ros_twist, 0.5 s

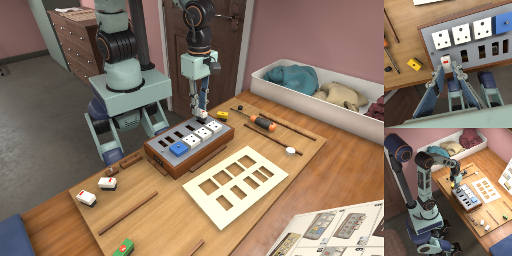R 322 139 897, 0 1 -100, 15 -99 -1, 21. Base. Camera 802 -225 1278, -65 45 -61, 58 82 -1

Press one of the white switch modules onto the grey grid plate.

twist: {linear: {x: 0.000, y: -0.002, z: -0.003}, angular: {x: -0.01, y: 0.00, z: -0.02}}
gripper: {position: 0.000}
cmd_vel: {linear: {x: 0.000, y: 0.000}, angular: {z: 0.000}}
